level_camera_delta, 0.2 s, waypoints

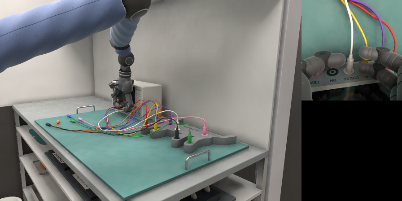R -143 285 1222, -11 97 22, -58 -24 78, 20, tips 0 -22 158, 15 21 159, -15 21 160. Base. Camera 1230, 0 19 98, 100 0 0

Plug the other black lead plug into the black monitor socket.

R383475434500439490499t500500500i500500500m500500500 B500500500
